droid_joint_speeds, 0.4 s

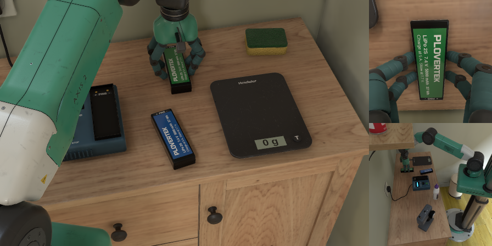R joints 9 66 63 0 51 -119, 679 -102 20, 0 0 -100, -34 94 0, 46, tips 18 -30 147, 18 31 147, -18 31 147, -18 -30 146. Torso joints 821. Camera -158 -265 805, 65 11 -75, 16 -99 -1

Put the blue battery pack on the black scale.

[0.01, -0.24, 0.16, 0.00, 0.08, -0.07, 0.39, 0.000, -0.037, 0.000, 0.000, 0.034, 0.000, 0.000, 0.034, 0.000, 0.000, -0.036, 0.000, 0.000]
